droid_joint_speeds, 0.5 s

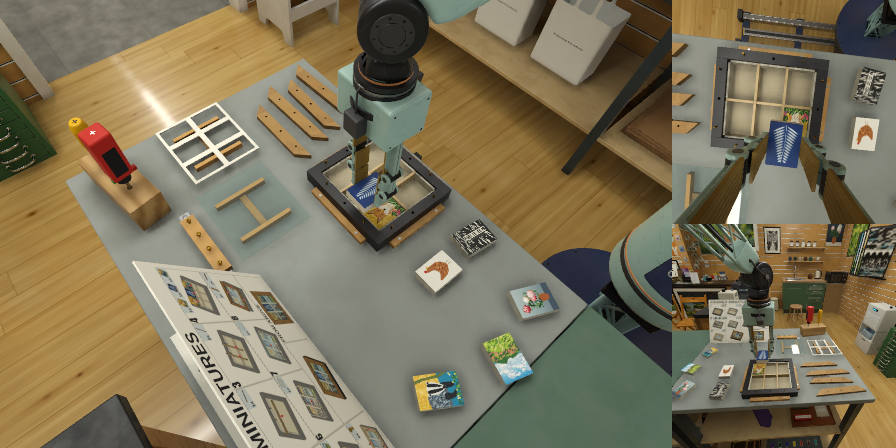R joints 42 36 96 2 48 -43, 625 -532 934, 1 2 -100, 2 100 2, 54. Torso joints 29. Base. Camera 976 -209 1583, -32 -39 -86, -78 62 1

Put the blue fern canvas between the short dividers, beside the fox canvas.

[0.09, 0.08, -0.02, 0.01, -0.06, -0.14, 0.73, 0.000, 0.000, 0.000, 0.000]
